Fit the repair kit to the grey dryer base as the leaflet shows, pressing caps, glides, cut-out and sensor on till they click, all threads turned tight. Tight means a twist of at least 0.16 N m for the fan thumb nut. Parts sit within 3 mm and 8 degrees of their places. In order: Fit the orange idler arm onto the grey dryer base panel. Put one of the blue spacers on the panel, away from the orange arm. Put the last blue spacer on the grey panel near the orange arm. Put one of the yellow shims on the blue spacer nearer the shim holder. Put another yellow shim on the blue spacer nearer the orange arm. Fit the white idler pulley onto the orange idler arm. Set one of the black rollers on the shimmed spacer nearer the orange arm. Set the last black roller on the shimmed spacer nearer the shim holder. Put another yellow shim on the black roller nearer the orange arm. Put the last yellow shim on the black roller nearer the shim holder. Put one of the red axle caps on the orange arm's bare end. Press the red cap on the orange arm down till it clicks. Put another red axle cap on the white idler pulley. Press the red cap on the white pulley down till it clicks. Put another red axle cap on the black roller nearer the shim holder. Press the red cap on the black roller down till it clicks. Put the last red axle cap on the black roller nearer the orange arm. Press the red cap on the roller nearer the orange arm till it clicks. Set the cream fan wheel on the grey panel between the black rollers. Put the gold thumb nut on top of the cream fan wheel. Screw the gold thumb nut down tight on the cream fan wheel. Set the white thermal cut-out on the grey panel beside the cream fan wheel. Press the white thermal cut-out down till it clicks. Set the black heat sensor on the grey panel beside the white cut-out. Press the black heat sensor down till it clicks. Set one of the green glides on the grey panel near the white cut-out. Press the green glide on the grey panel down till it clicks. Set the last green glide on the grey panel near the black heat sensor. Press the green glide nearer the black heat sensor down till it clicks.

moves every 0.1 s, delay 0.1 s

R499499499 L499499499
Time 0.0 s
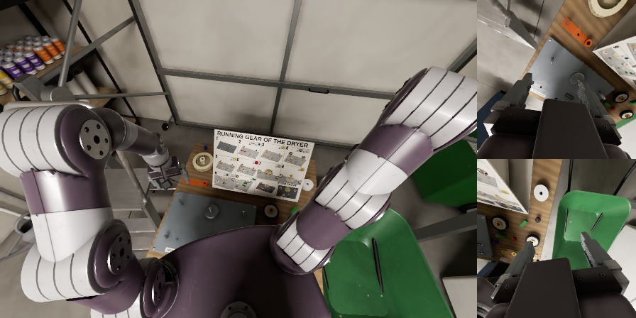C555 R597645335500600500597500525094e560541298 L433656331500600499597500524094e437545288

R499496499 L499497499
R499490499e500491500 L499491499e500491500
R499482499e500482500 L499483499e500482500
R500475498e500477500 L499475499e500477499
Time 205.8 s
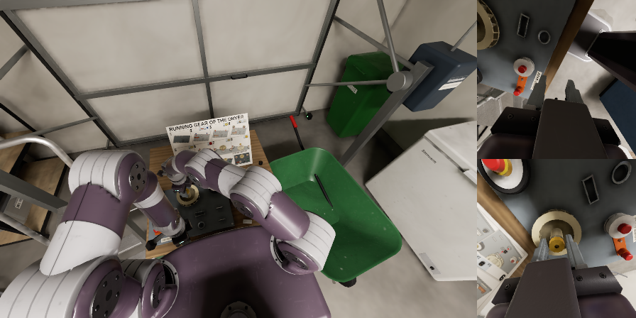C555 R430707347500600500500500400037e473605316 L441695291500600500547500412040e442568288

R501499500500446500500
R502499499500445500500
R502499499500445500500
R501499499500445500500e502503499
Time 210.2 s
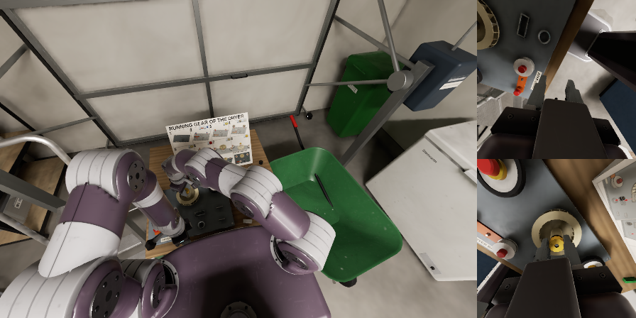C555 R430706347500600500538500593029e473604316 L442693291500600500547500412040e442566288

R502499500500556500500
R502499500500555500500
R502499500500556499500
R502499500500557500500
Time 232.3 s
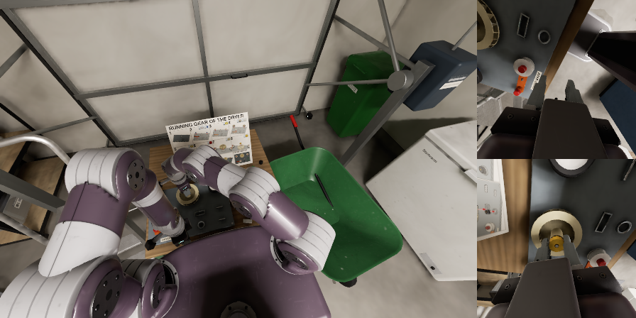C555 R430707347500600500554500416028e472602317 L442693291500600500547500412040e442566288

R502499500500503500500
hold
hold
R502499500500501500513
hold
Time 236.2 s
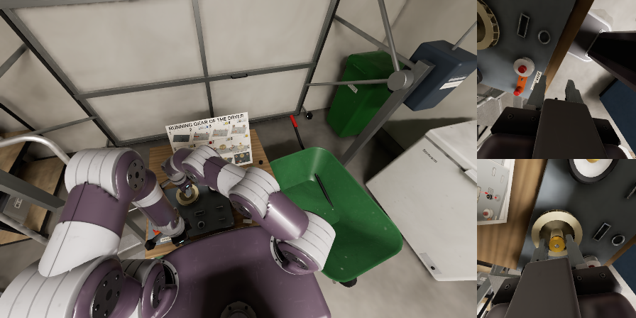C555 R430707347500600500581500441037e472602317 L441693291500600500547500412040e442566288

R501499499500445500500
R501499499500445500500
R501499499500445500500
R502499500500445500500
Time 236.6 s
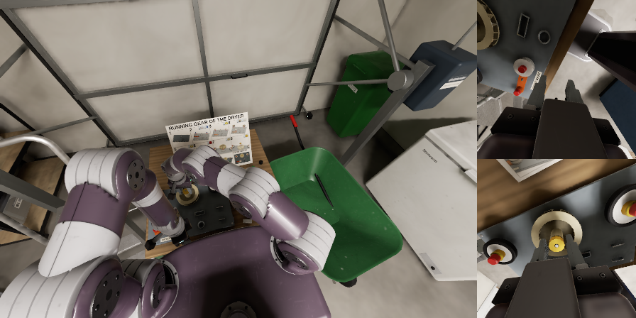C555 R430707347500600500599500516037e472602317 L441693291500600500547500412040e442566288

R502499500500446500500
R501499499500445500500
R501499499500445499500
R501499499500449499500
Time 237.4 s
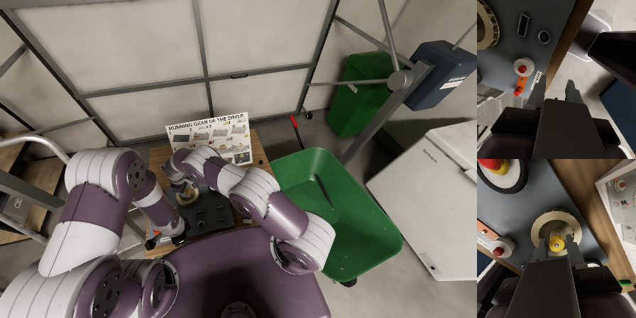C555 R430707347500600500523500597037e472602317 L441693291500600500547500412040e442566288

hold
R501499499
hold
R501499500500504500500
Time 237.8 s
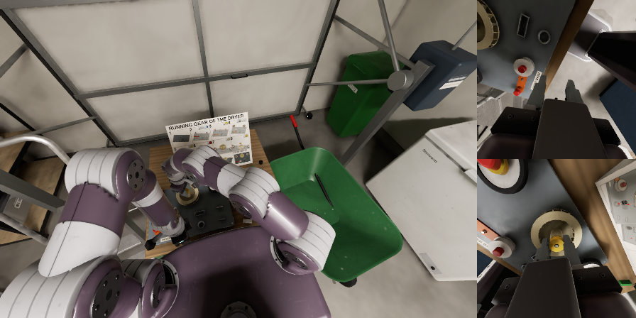C555 R430707347500600500523500597028e472603317 L442693291500600500547500412040e442566288

R501499500500522500500
R501498500500543500500
R501498500501554500500
R501499500501557500500
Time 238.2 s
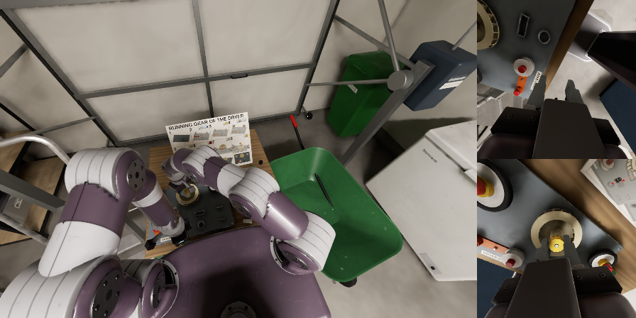C555 R430707347501600500559500581030e472603317 L441693291500600500547500412040e442566288

R501499500501556500500
R502499499501553500500
R502499499501534500500
R502499500500514500500
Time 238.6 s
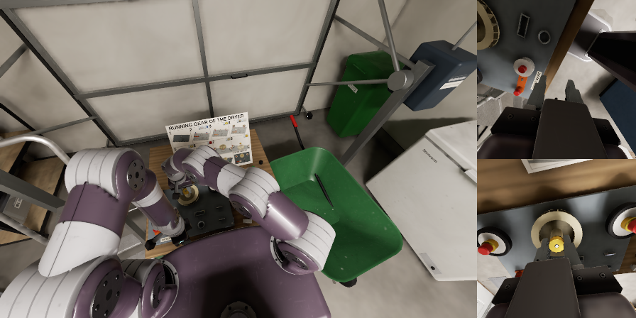C555 R430707347500600500598500519029e472603317 L442693291500600500547500412040e442566288

hold
hold
R502499500501518500500
R502499500501536500500
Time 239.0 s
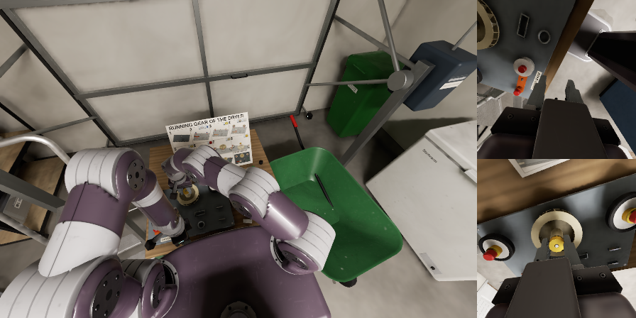C555 R430707347500600500599500512029e472603317 L442693291500600500547500412040e442566288

R502499499500544500500
R502499499500545500500
R502499499500545500500
R501499499500541500500
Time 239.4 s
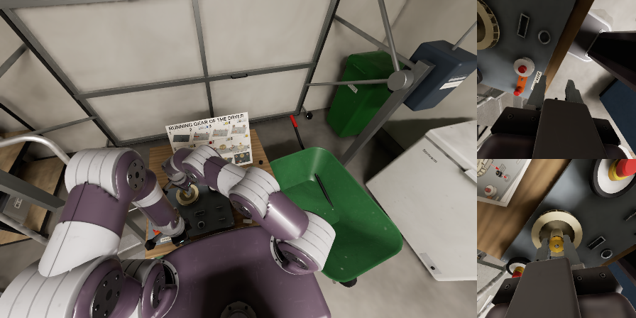C555 R430707347500600500588500452029e472602317 L442693291500600500547500412040e442566288

R501499499500527500500
hold
hold
hold
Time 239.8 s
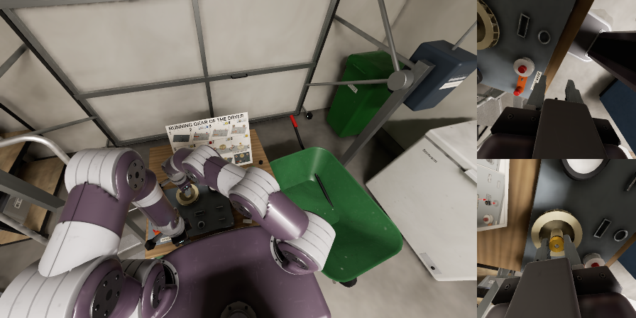C555 R430707347500600500569500428029e472602317 L441693291500600500547500412040e442566288

hold
hold
hold
hold
hold
R501499499500501500512
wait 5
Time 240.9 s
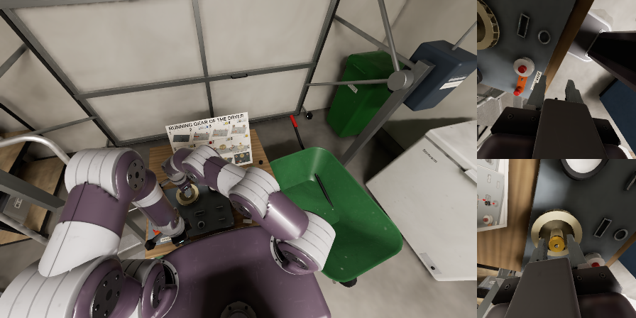C555 R430707347500600500569500427041e472602317 L441693291500600500547500412040e442566288

R502490500
R505481499
R520476496
R537477493
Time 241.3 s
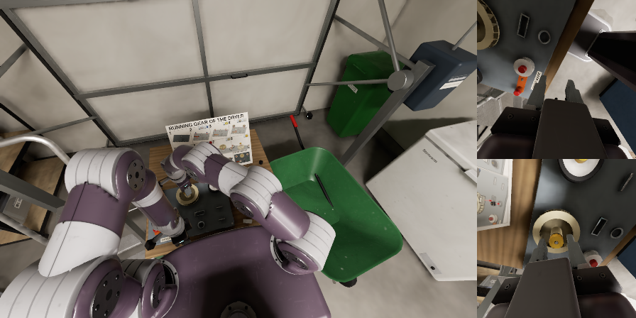C555 R431702347500600500569500427041e472599317 L442693291500600500547500412040e442566288

R550483492
R556491491
R558496490
R558497490 L502499500500501500500
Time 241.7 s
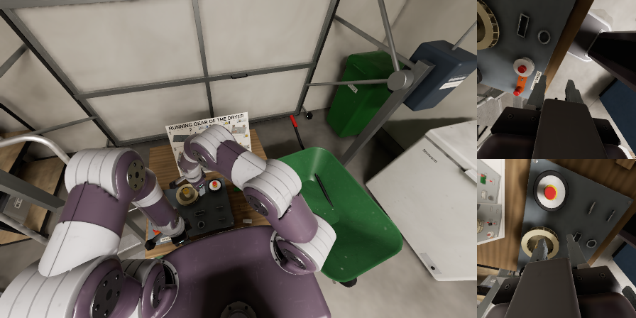C555 R451697344499600500569501427041e481584317 L441693291500600500547500412040e441566288

R558498490 L509501502500505500500e508501505
R559498490e530485502 L519503505500511500503e518503512
R558498490 L531505510500520500500e528505511
R558498490 L539506513500528500500e533507507
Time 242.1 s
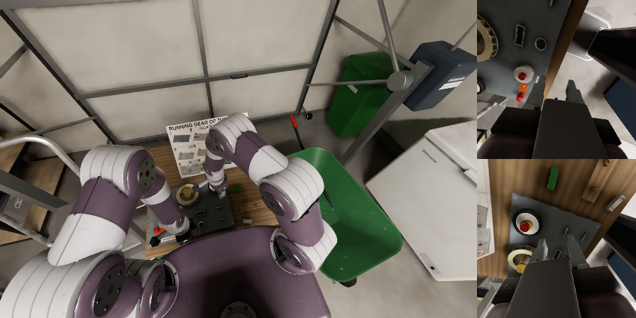C555 R474696340499600500568501427041e493576318 L446694292500600499538499407043e445567291

R559497490 L541505513501532500500
R558497490 L538505512501533500500
R557498490 L534505511500533500500
R557498490 L533506511500534500504
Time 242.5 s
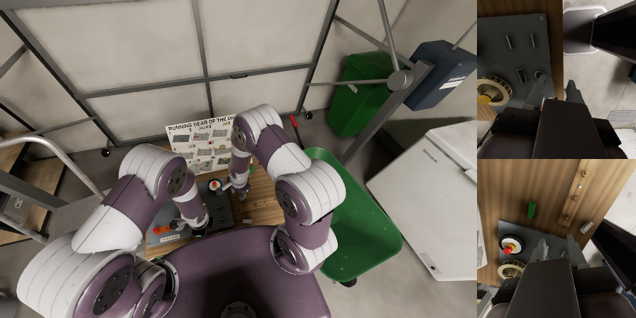C555 R497695336499600500569501427041e505571319 L462697298500600500493500400043e458570291

R557498490 L532506510501534500500
R557498490e543497494 L532505510501534499505
R556498490e545499486 L532505510500533499500e541502533
R556497491e544499487 L532505509500533500507
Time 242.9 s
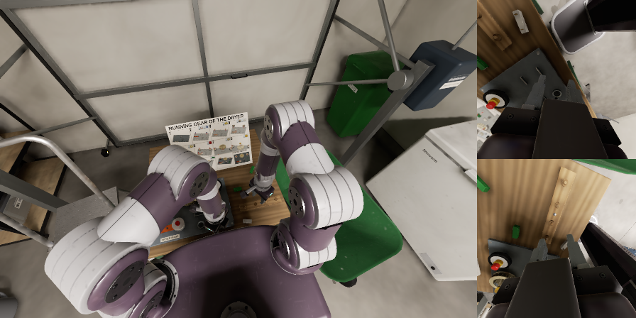C555 R521694333500600500569500427041e521568320 L475699303500600500447500415044e468572292

R558497491 L532507510500533500500
R556499490e542502484 L531506510501533499500
R555496491 L532504510500533499500
R556497491 L533506510500533499503
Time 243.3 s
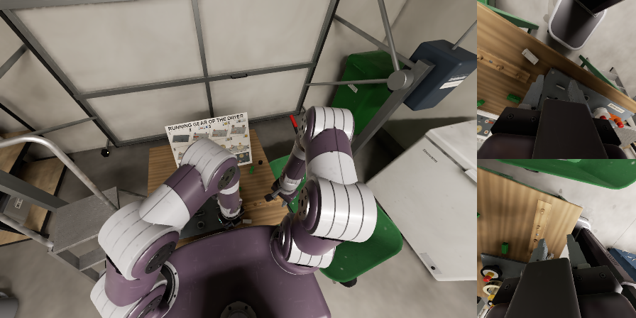C555 R544694329499600500569501427041e539568315 L488701307499600500414499449050e480575298

R557497490 L537509512500533499500
R553498491 L537512512500531499500
R543498492 L529516510501526499500
R529498495 L517518506501519499500
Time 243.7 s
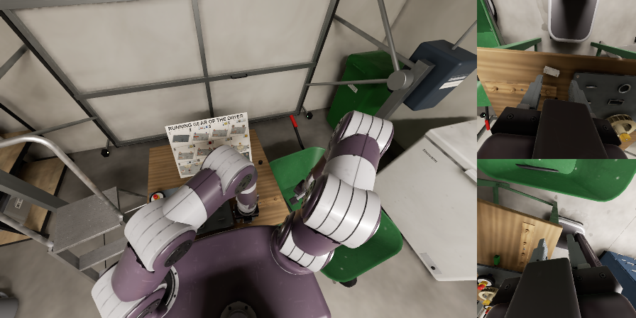C555 R566693326499600500568501427041e555568310 L503706312499600499400499493053e489581299

R514498497 L506515502
L501510500500503499500
R500499499 L499505499
L499502500
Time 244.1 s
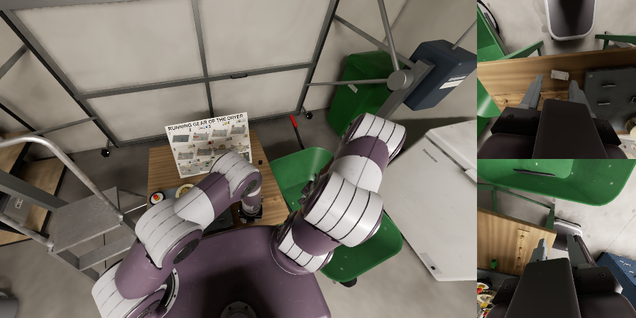C555 R571693325500600500569500427041e559568308 L507712313500600500400500505053e492588299

hold
hold
hold
hold
hold
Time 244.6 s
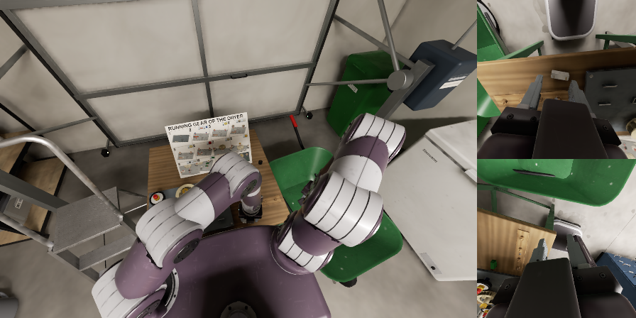C555 R571693325500600500569500427041e559568308 L507712313500600500400500505053e492588300

hold
hold
R498499499 L498499499
hold
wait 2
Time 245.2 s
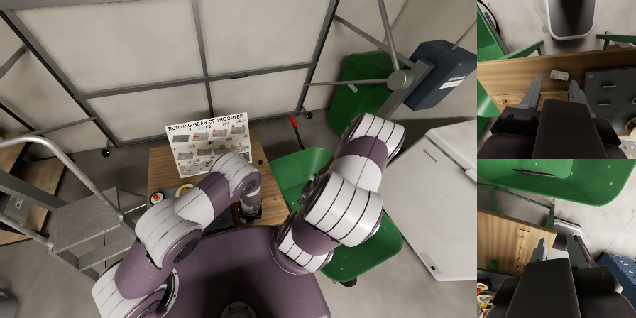C555 R571693325500600500569500427041e559568308 L506712313500600500400500505053e492588300

L497503499
L495506500500500501500
L494508500
L495508500
L496510499
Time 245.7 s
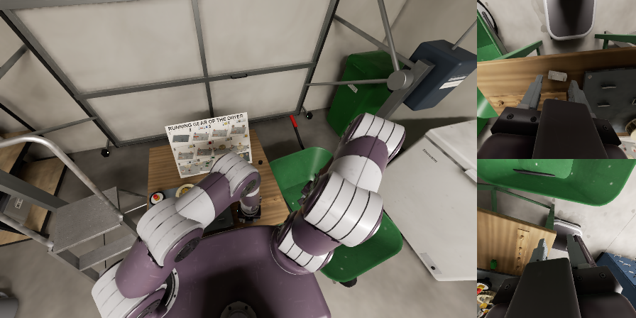C555 R571693325500600500569500427041e559568308 L505715314499600500400499505053e492590301

L498512499
L499514499
L499513499
L499508499
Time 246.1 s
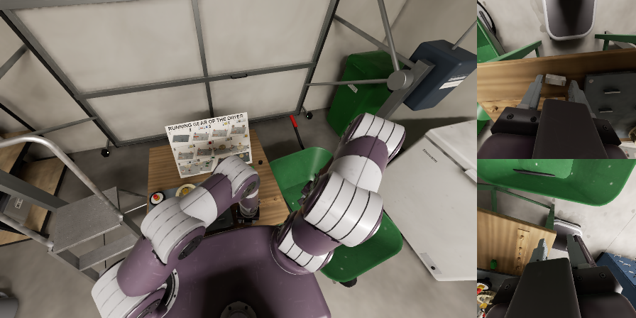C555 R571693325500600500569500427041e559568308 L504720314499600500400499505053e492595302

hold
hold
L499499499501500500460
L499499499501500500460
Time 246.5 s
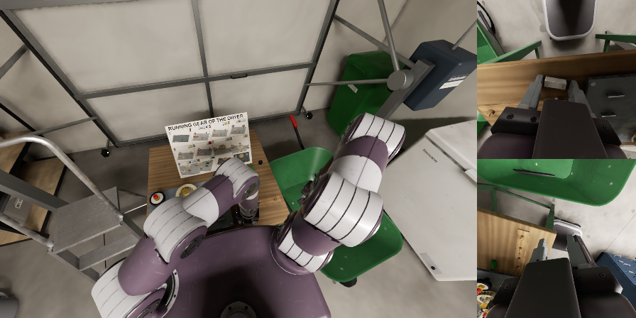C555 R571693325500600500569500427041e559568308 L504722314499600500400499505053e492597302

L499499499500500500460
L500499499500500500490
L499499499500500500490
L499499499500500500490
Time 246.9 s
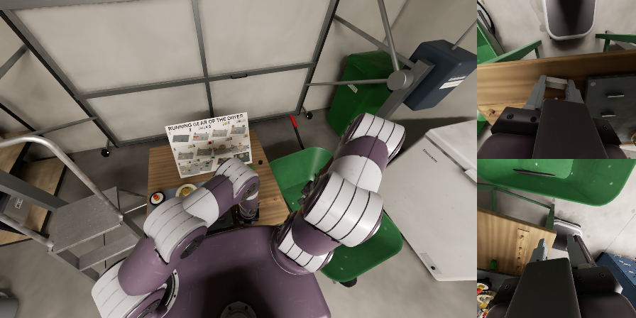C555 R571693325500600500569500427041e559568308 L504722314499600500400499505041e492597302

hold
hold
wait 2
R494501507501499500500 L499491500
R488502517501497500500 L496481500500499499500
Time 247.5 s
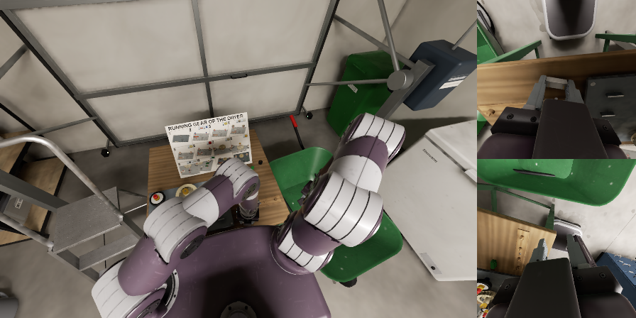C555 R571693325500600500569500427041e559568308 L504722314499600500400499505041e492597302

R481504530500495500500 L483472502500497499500
R474505541500493500500 L467470504500495500500
R470506548500492500500 L454477507500493501500
R469507549501491500497 L446487508500492501500
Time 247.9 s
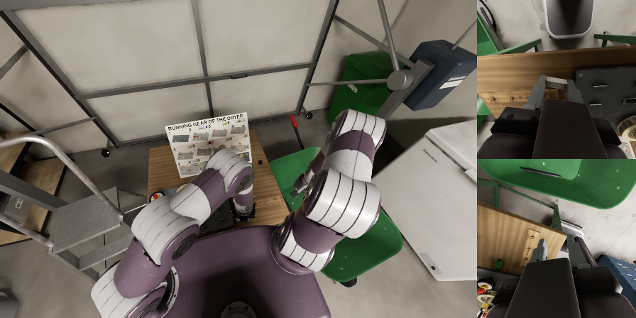C555 R564695336500600500573500432041e554571316 L497712315500600501400500501041e487587303

R470507549501490500500 L443494508500492501500
R470506549501489501500 L443496508500492501500
R470506548501488501500 L443496509500492501500
R470506548501488501500 L444496509500492501500
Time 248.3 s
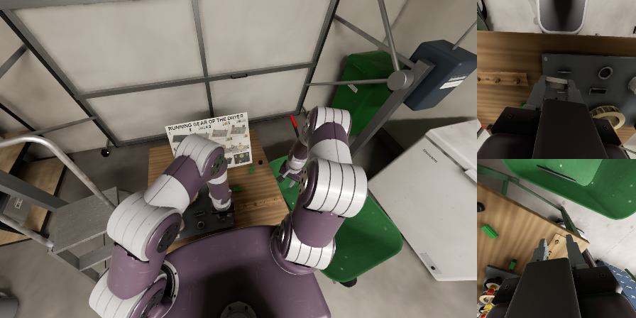C555 R552698357500600499582499443038e545578327 L476708318500600500401500490041e471582309

R470506549501489500500 L444498509500493501500
R470507549501489500500 L446501508500494501500
R470507549501489500500 L459508507500495501500
R470508549501490501497 L475514504
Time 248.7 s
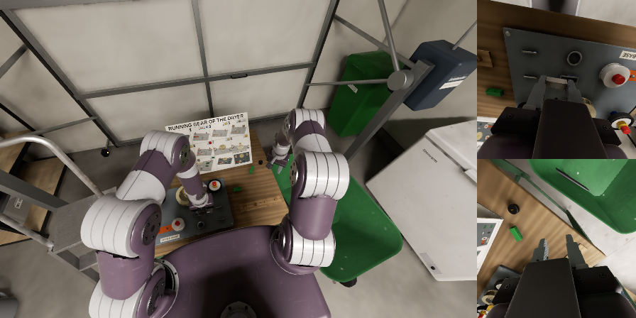C555 R540701377501600499590499457038e537587336 L454708322500600500402500480041e452581313

R472512547501491501497 L489513502
R476517542501492501500 L496508500
R484520527501495500500 L500504499
R492520512 L500502498
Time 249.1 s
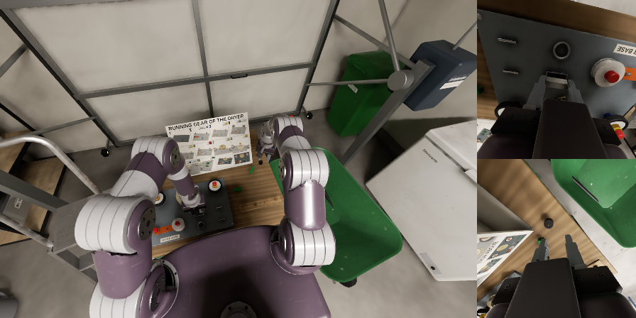C555 R529706396500600499595500469035e531602345 L448713323499600500403499477041e447587312

R498512503502499500500
R500503500
hold
hold
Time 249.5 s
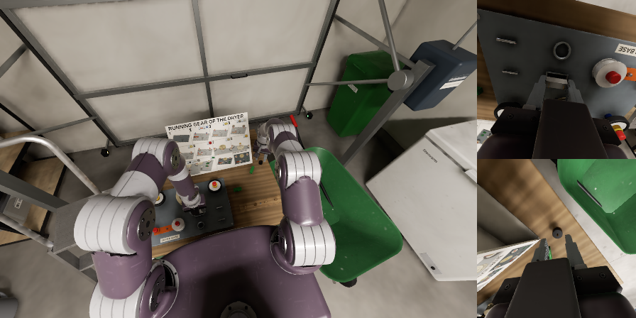C555 R527712399500600500596500472035e530609346 L448714323499600500403499478041e447587312

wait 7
R500499499
hold
hold
L499505499500499500500
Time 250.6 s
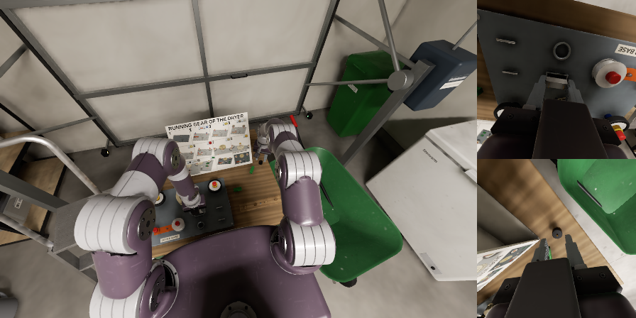C555 R527712399500600501596500471035e530609346 L447714323499600500403499477041e447587312

L499509498
L499509498
L500506499
L500504499
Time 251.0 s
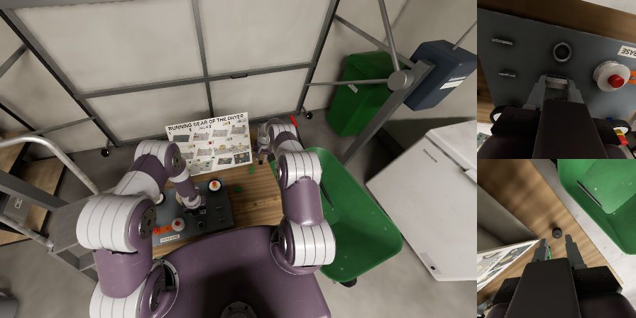C555 R527712399500600501596500471035e530609346 L447717323499600500403499477041e447591313

L500503498
hold
L499500499
hold
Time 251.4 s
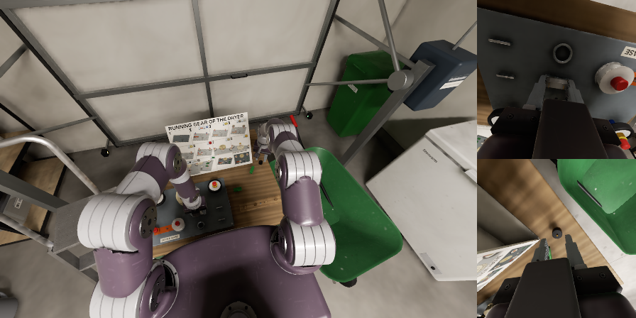C555 R527712399500600501596500471035e530609346 L447718323499600500403499477041e447592313

hold
L500501499
L500502499
hold
hold
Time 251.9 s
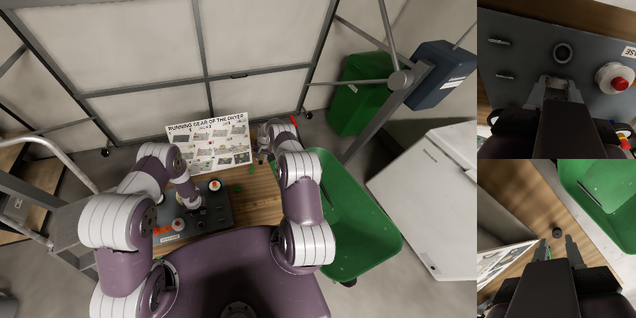C555 R527712400500600501596500471035e530609346 L447719323499600500403499477041e447592313

L499501499500500500510
L499498499500500500509
L500490499
L500483499
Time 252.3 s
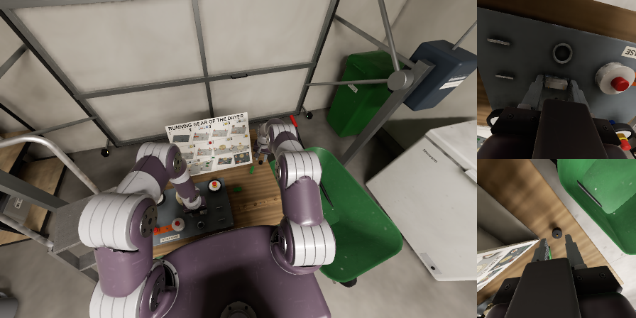C555 R527712400500600501596500471035e530609346 L447719323499600500403499477050e446592313

R500498498 L500487498
L499495498
hold
hold
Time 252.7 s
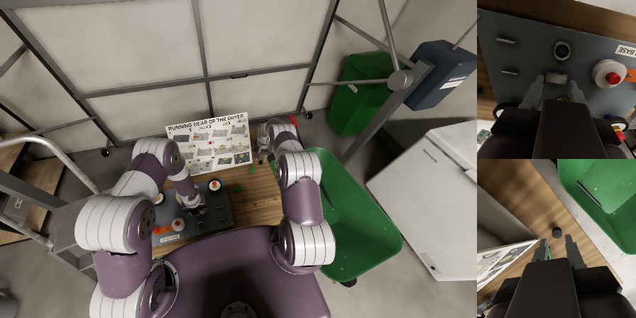C555 R527712399500600501596500471035e530609346 L447714323499600500403499477050e446587313

hold
L500499498501500500460
L500499498501500500460
L500499498500500500473
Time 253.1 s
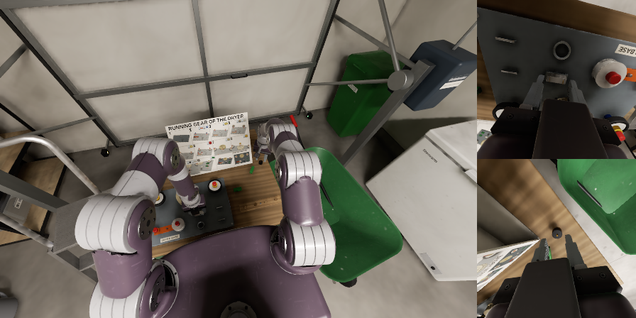C555 R527712399500600500596500471035e530609346 L447714323499600500403499477033e447588312

hold
hold
hold
L499500499
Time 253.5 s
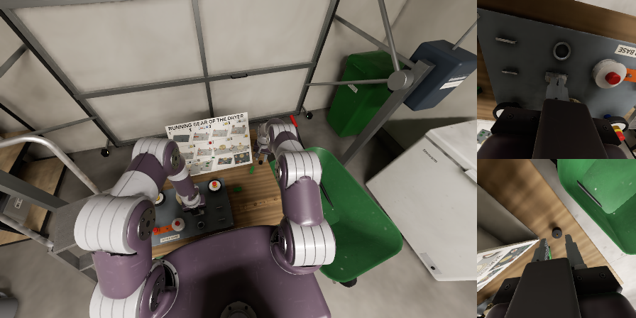C555 R527712399500600501596500471035e530609346 L447714323499600500403499477002e447587312

L499504499
L500508499
L500508499
L500505498
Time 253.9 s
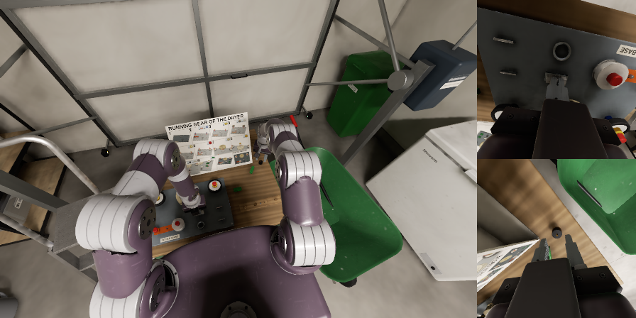C555 R527712399500600501596500471035e530609346 L447716323499600500403499477002e447589313

L499502499
hold
hold
hold
